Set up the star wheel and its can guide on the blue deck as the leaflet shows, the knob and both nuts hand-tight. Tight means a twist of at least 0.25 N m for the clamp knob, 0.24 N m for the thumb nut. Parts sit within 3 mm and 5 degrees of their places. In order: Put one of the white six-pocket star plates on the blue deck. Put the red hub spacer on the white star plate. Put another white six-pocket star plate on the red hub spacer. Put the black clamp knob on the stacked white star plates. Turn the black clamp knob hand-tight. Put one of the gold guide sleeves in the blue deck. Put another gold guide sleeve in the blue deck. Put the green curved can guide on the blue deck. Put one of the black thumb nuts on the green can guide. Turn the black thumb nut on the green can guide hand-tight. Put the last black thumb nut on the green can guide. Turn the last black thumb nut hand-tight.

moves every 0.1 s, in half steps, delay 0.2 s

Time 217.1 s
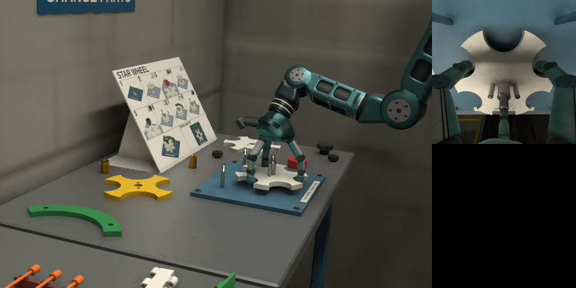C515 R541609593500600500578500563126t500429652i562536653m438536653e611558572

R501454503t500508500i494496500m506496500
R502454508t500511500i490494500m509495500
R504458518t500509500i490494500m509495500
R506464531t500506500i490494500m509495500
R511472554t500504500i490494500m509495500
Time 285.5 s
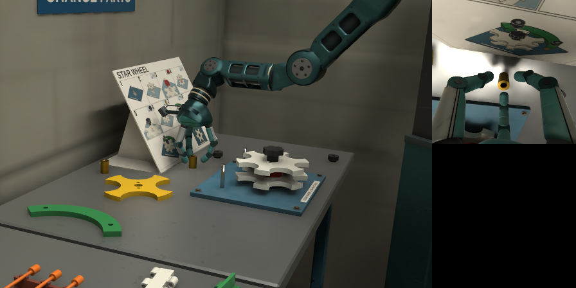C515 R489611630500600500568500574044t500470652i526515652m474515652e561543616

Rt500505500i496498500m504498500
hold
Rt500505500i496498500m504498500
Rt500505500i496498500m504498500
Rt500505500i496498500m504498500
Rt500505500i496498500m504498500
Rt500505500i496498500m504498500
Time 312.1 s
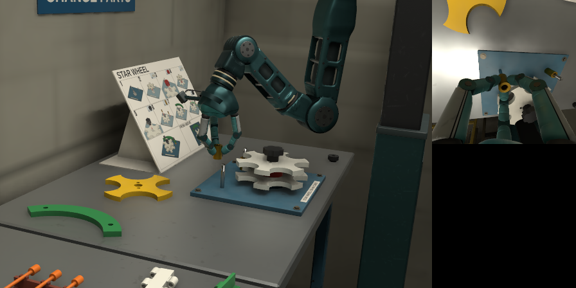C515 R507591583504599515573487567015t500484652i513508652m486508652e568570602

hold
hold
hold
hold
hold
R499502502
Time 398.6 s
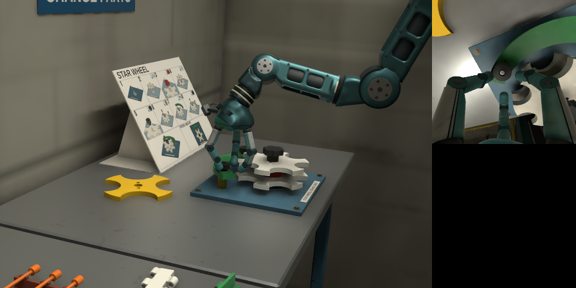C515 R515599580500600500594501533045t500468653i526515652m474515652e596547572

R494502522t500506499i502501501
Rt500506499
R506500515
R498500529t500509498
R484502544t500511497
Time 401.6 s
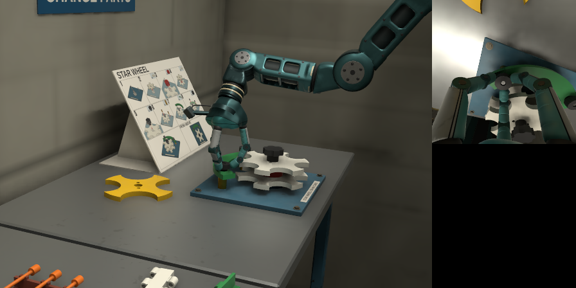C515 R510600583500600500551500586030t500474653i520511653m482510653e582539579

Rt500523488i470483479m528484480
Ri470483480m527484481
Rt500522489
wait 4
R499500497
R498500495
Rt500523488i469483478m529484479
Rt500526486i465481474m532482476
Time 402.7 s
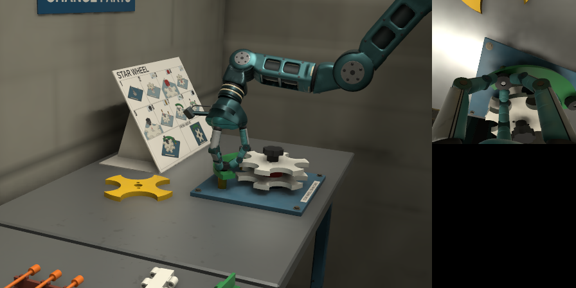C515 R510600583501600500551500586025t500478652i518510652m484509652e582539579

Rt500529483i462479470m535480471
Rt500530482i461478468m536479469
R499500497500516500500
R499500497500534500500i461478467
R499498497500546500500
R499498497500548500500
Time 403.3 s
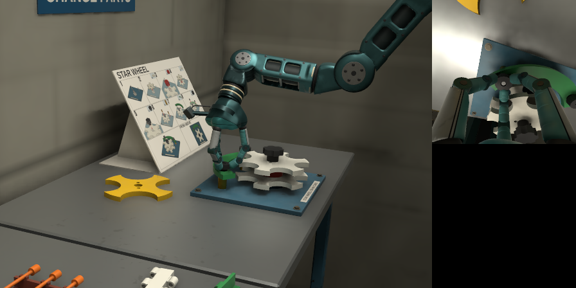C515 R510600583501600501557499582024t500478651i518510652m484509651e583540579

R499500497500550500500
R499500497499550502500
R499498497499542502500i461479468
R500500500500492500500i461479468m536480470
Ri460479468m536480470
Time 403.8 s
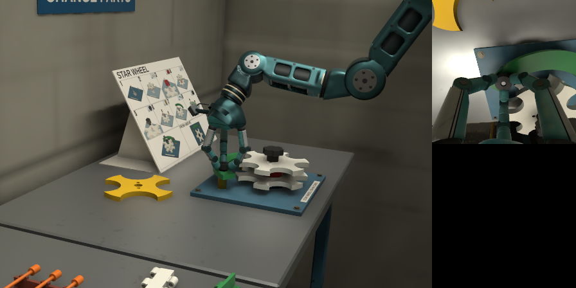C515 R510600583500600500585499553024t500478651i518510652m484509651e588543576

Ri460479467m536480470
Ri461479467m536480470
Ri461479467m536480470
R500500500500504500500t500527485i463481472m534482474
R500500500500514500500t500521489i469484479m528485481
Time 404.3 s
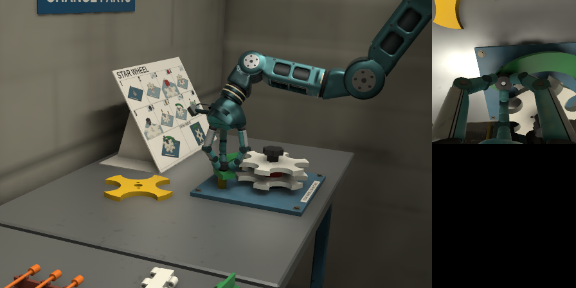C515 R510600583501600501581499559024t500478651i518510652m484509651e588543576

R500500500500526500500i469485480m527486482
R500500500500534500500t500524487i466483476m531484478
R498500499500534500500t500527485i463481472m534482474
R498500499500522500500t500530482i460479467m536480470
Rt500531482i460479467m536481471
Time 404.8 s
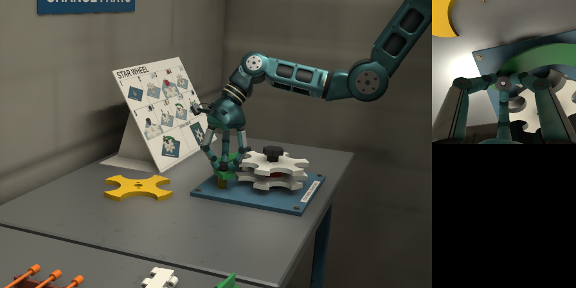C515 R510600583501600500590499544025t500477651i518510652m484509651e590544575

Ri460480468m534482472
Ri460480468m534482473
R497502501500500500500i460479468m534482473
Ri460479467m534482472
Ri460479467m533482472
Ri461479468m533482473
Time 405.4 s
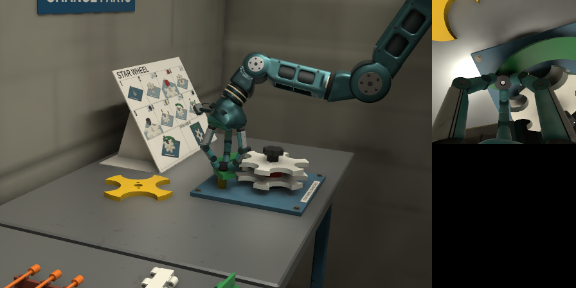C515 R511600582501600500592499540024t500477652i518510652m486508651e591544574

Rt500528485i465482474m529484478
Rt500512495i483491492m514493493
Rt500499500i500500501m500500501
Rt500499500i501500500m499500500
Rt500499500i501501499m499501499
R498502499t500499500i501501499m499501499
Rt500496500i504502500m497502500
Rt500495500i506504500m492505500
Rt500497500
Rt500500501i503502500m495503501
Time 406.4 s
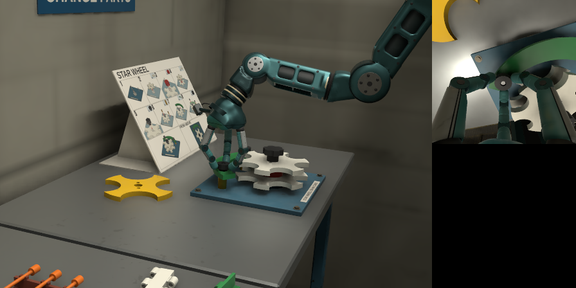C515 R510600582501600500592499539032t500473652i521512652m482510651e591544574

Ri501500500
Rt500501500
hold
hold
R499482502500504500500
R497464501t500497500i502501500m497502500
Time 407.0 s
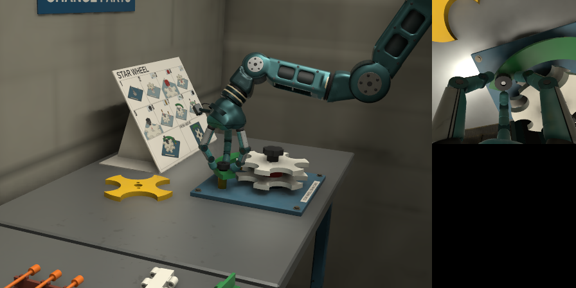C515 R510600582501600500592499539042t500471652i526515652m475515653e591544574

R498456496500500500500t500491500i507504500m492504500
R500458488500496500500t500486500i512507500m488507500
R499450465500488500500t500485500i514508500m486508500
R497438441500478500500
R495434424501472498500
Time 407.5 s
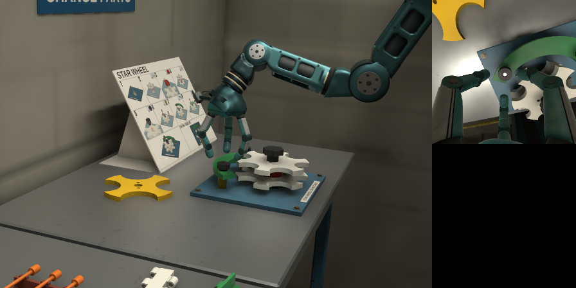C515 R510591581501600500592499539063t500459652i534520652m466520653e590544574

R496436417501470498500m498501500
R498446418498472499500
R496454426498474499500
R497472448498480499500
R499488469498488499500
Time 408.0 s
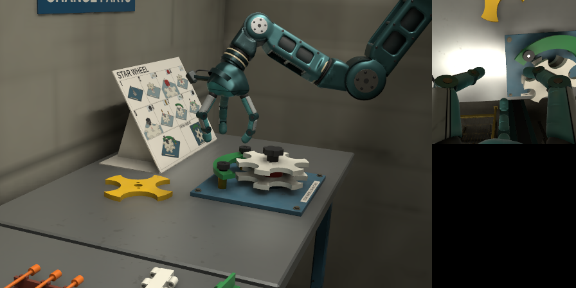C515 R509576561501600501580499560079t500452652i542524652m458524653e585542569

R501500487
R500502496500498500500
hold
R500502500
hold
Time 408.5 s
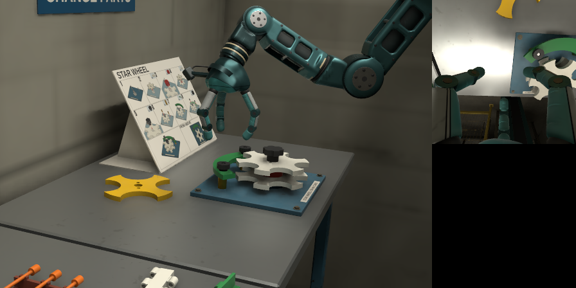C515 R509573555501600501575499567080t500452652i542524652m458524653e583541566

hold
hold
hold
hold
hold
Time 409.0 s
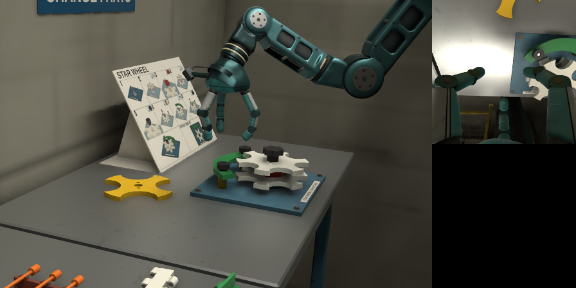C515 R509574555501600501575499567080t500452652i542524652m458524653e583541566

hold
hold
hold
hold
hold
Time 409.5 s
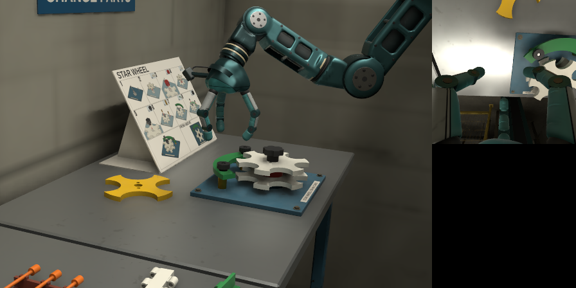C515 R509574555501600501575499567080t500452652i542524652m458524653e583541566

done
